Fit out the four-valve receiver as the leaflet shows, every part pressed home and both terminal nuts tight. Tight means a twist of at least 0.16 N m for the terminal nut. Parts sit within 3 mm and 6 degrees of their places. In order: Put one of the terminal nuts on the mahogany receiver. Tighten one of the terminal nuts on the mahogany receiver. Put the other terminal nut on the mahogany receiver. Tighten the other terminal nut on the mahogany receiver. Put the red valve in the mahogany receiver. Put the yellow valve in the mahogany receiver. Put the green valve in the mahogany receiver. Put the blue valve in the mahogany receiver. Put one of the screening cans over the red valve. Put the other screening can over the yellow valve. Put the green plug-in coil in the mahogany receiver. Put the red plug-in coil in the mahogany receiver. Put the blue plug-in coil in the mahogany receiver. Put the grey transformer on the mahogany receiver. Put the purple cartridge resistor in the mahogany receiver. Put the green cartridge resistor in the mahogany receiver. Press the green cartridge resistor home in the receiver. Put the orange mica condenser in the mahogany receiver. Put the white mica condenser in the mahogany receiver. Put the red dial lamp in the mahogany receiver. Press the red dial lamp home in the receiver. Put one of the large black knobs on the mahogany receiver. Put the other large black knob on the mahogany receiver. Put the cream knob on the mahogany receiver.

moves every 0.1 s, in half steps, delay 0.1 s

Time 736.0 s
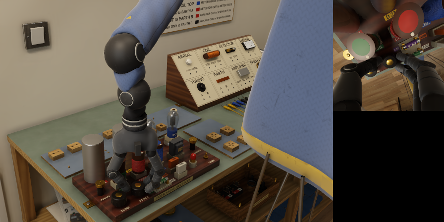C526 R484653449502600502598498521034t500472676i515529678m485529677e517520537

R503420513500508500500t500499500
R507404529501516498500t500499501
R513400556501532498500t500499501m500500501
R517408579500548500500t500499501
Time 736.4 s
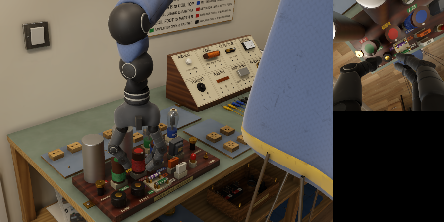C526 R485635454502600502599498512034t500471676i515529678m485528678e520509542

R521426599500564500500e591446581
R525444610500576500500t500499500
R526462618501588498500
R526476618501596498500
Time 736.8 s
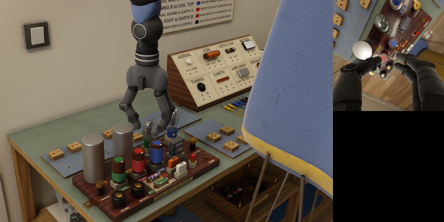C526 R490621477501600500592499462035t500470676i515529678m485528678e539498559

R526486616500600500500e614500567
R525492613500604500500
R525498610503602500500
R524504609503602500500e597506540
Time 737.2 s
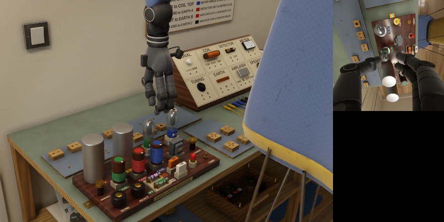C526 R496618502501600499540498409035t500470676i515529678m485528678e564497573

R524506609503602500500e585476530
R524512609501602498500e586490528
R523520613503602500500e589516528
R527534611502600501500e584534524
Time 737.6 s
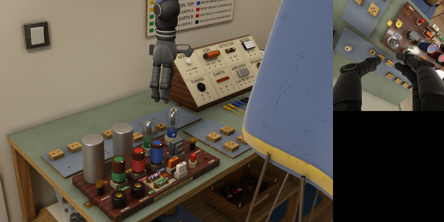C526 R502621527500600499465499406035t500470676i515529678m485528678e584496580

R524540611503596500500e575536519
R524548611503594500500e567542517
R525558607503586500500e559550510
R522554605503576500500e552544507
